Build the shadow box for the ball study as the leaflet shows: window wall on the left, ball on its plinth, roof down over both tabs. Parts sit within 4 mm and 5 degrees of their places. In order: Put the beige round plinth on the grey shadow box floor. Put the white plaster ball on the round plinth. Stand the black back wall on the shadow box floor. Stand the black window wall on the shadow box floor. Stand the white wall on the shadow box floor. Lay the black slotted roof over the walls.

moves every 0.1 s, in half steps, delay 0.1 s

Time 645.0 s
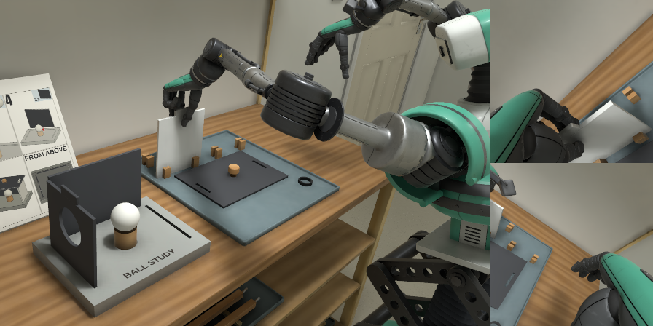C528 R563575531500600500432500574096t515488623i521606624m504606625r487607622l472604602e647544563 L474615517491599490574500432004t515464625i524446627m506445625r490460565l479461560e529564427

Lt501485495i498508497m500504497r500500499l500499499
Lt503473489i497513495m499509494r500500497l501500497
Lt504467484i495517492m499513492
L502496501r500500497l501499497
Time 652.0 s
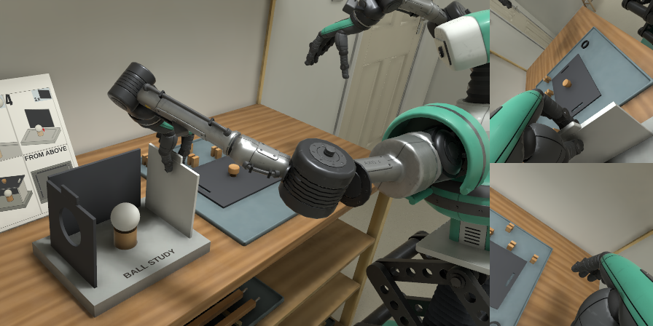C528 R563575531500600500432500574096t515488623i521606624m504606625r487607622l472604602e647544563 L477612451492599514437505423000t516462624i524447626m509447625r490458556l478458551e537582399

L497508503
L497508503499502497500
L497510503
L497508501
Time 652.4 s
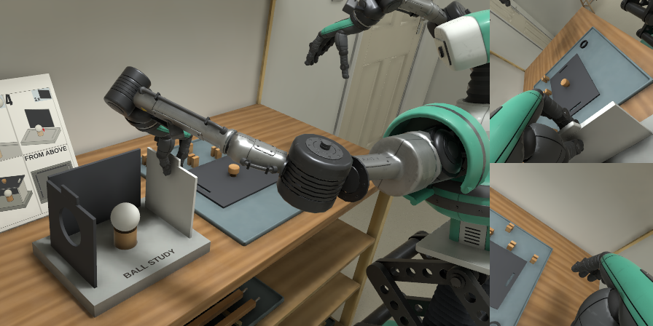C528 R563575531500600500432500574096t515488623i521606624m504606625r487607622l472604602e647544563 L477615452495599513436506424000t516462624i524447626m509447625r490458556l478458551e536580401

hold
L500502500
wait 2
Lt503479492i497511496m497509496
L500500500t501495498i499503499m499502499
L500498500501500498500t500501500i500499500m500499500
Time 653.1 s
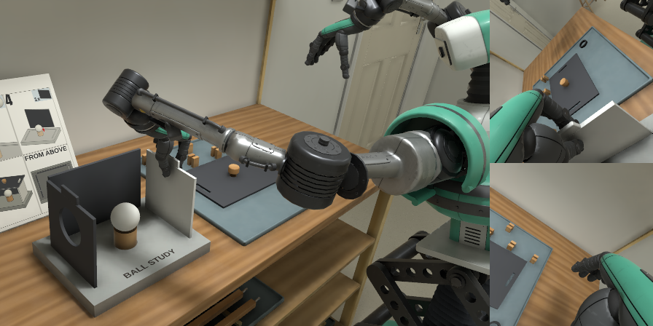C528 R563575531500600500432500574096t515488623i521606624m504606625r487607622l472604602e647544563 L476615452494599513436506424000t516462624i524447626m508446625r490458556l478458551e536580401

L500496500t500501500i500499500m501499500
L500484500t500501500i500498500m501498500
L500470500t500502500i500498500m501498500
L500452500t500506500i500490500m500494500r500501502l500501501
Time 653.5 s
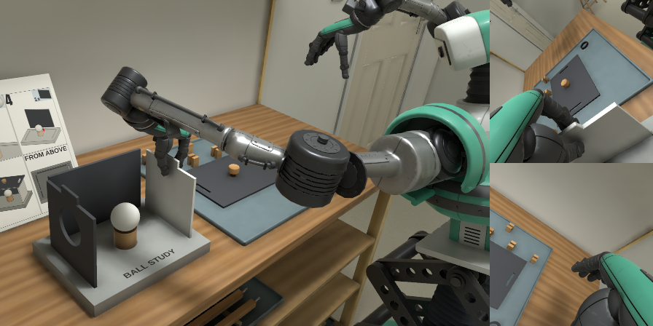C528 R562575531500600500432500574096t515488623i521606624m504606625r487607622l472604602e647544563 L476613452495599513436507424005t516465625i524445627m509444625r490458556l478458551e536579401

L502444501t500510500i499488499m499490500r500503503l501503503
L501448503t499507500r500501506l501502505
L500462500t499503500i500495499m498495500
L500480500i500499500m498498500r500500503l500500502
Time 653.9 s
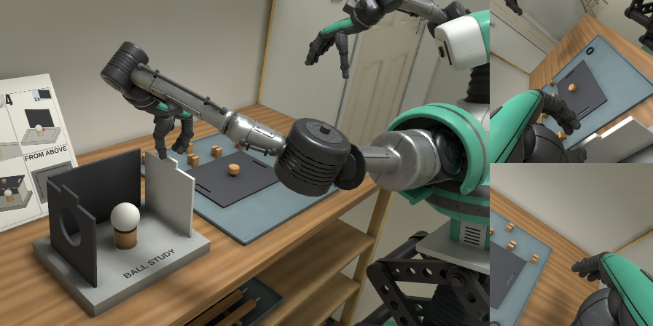C528 R563575531500600500432500574096t515488623i521606624m504606625r487607622l472604602e647544563 L476603452495599513436507424024t515473625i523434626m509435625r490460561l479461555e535576403

Lr500500502l500500502
L500498500r500500502
Lr500500502
L501498503t500502500i500498500m500498500r500500502l501500502
L508496514498492499500t500508500i500492500m500492500r500500502
L514494531498482499500t500513500i500487500m500487500r500500502
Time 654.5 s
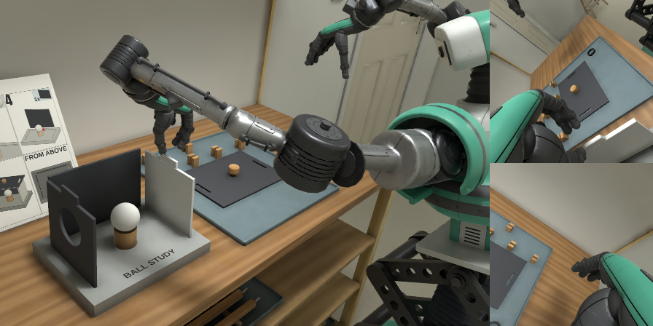C528 R563575531500600500432500574096t515488623i521606624m504606625r487607622l472604602e647544563 L476602452495599513436507424025t515473625i523433626m507433625r490460564l479461558e535575404

L526494552497474497500t500513500i500487500m500487500l500500501
L537496573497468497500
L545500587497466497500
L547506592497464497500
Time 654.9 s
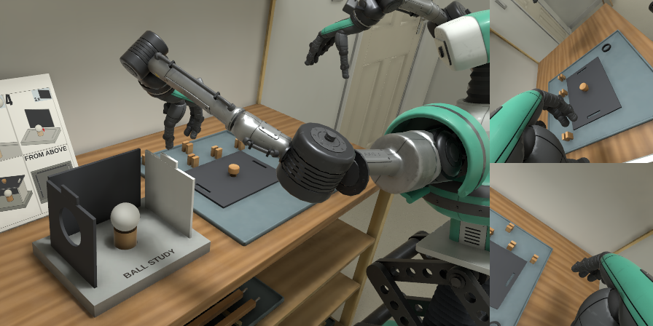C528 R563575531500600500432500574096t515488623i521606624m504606625r487607622l472604602e647544563 L481601462495599509450506414053t515487625i523419626m507419625r490460566l479461559e536577400

L549516594498464495500
L551524595499466496500
L550532591499468497500
L551538589499468497500
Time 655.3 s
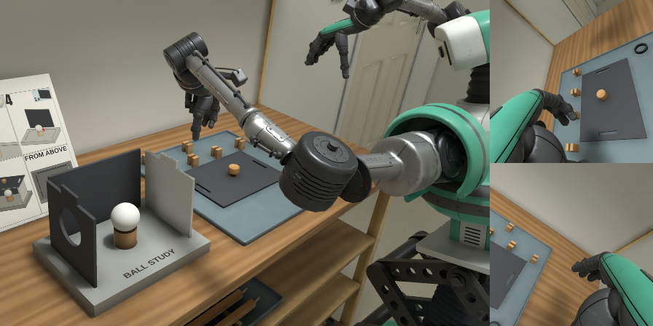C528 R563575531500600500432500574096t515488623i521606624m504606625r487607622l472604602e647544563 L491604482496600505473504404055t515488625i523418626m507418625r490460566l479461559e537579399

L550544586499468497500
L548552584499468497500e488494517
L547560577499468497500e487492525
L544568571499470497500
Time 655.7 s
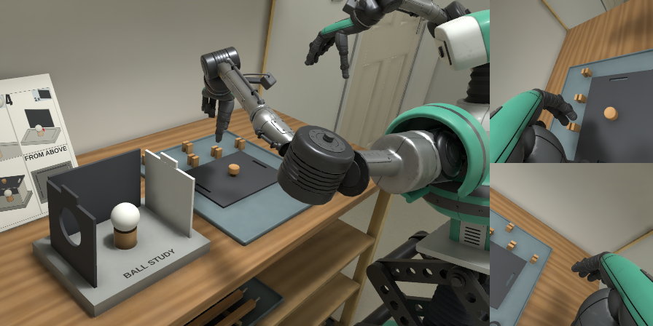C528 R563575531500600500432500574096t515488623i521606624m504606625r487607622l472604602e647544563 L501612500497600502496502400055t515488625i523418626m507418625r490460566l479461559e536578401

L539576563499470497500
L532582552499472497500
L521574535499478497500
L513560517499486497500
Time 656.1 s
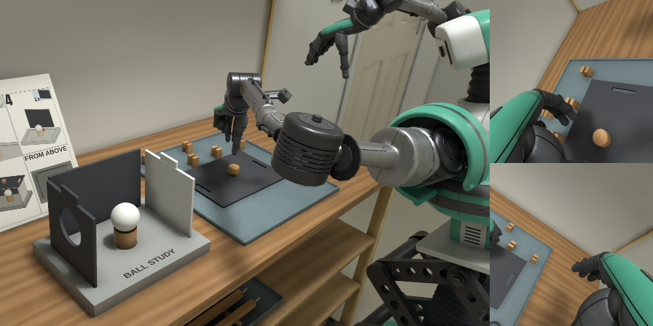C528 R563575531500600500432500574096t515488623i521606624m504606625r487607622l472604602e647544563 L509628513499600500518500402055t515488625i523418626m507418625r490460566l479461559e533574408

L506534506500492500500
L502512501
hold
hold
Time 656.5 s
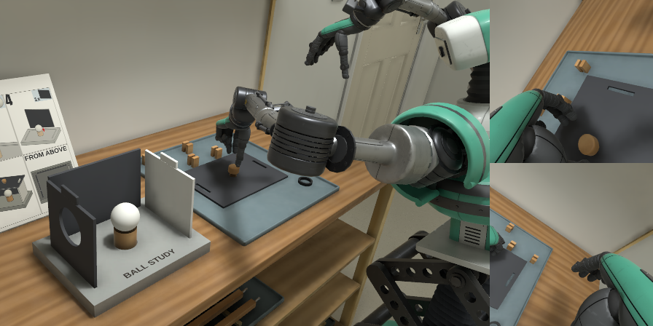C528 R563575531500600500432500574096t515488623i521606624m504606625r487607622l472604602e647544563 L511636516500600500525500403055t515488625i523418626m507418625r490460566l479461559e532573411

L500514500t500496500i500503500m499503500
L500530500t500494500i500505500m499505500
L499540497m500505500
L499540497501500498500t500495500i500505500m500505500
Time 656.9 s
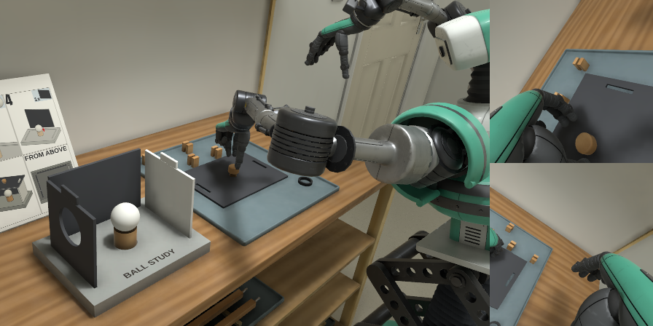C528 R563575531500600500432500574096t515488623i521606624m504606625r487607622l472604602e647544563 L511639516500600500525500403050t515485625i523421626m506420625r490460566l479461559e531573411

L501538498t500496500i500505500m500505500
L502532501t500496500i500506500m500505500
L502516501t500495500i500506500m500505500
Lt500495500i500506500m500505500
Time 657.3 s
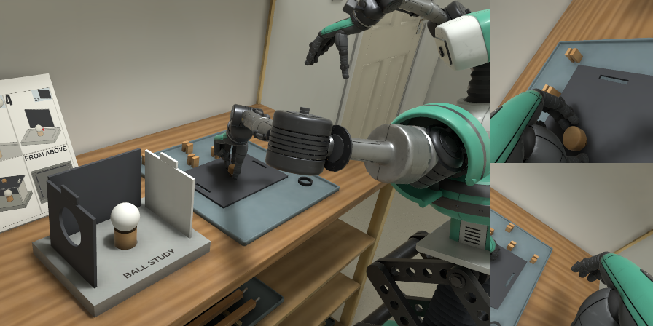C528 R563575531500600500432500574096t515488623i521606624m504606625r487607622l472604602e647544563 L511647516501600500525500403038t515480625i523427626m506427625r490460566l479461559e531574413

Lt500494499i500506499m500505500
Lt500494499i500506499m500505500
Lt500494500i500505500m500505500
L500500500t500496500i500499500m500505500
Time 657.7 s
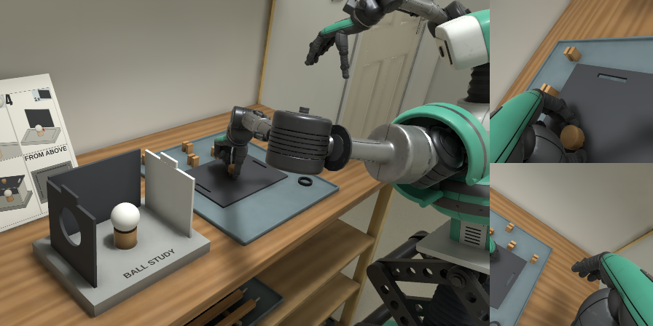C528 R563575531500600500432500574096t515488623i521606624m504606625r487607622l472604602e647544563 L511647516501600500525500403025t515474624i524434625m506434625r490460566l479461559e531575413

Lt500501500m500505500
Lt501494498i500503499m500502499
Lt501485496i499508498m500505497r500500497l500500498
Lt502477493i499512497m500508496l501500497
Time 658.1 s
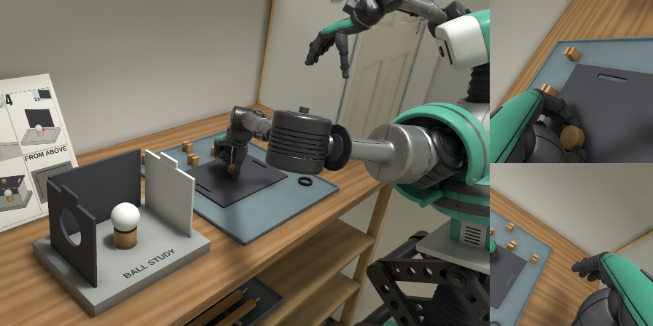C528 R563575531500600500432500574096t515488623i521606624m504606625r487607622l472604602e647544563 L511647516500600500525500403024t515474625i524434625m506436626r490460566l479461559e531574413

Lt502477493m500510496r500500497
Li498511497r500500497l501499497
L500496500i498512497m499510496r500500497
L500490500r500500497l500500498
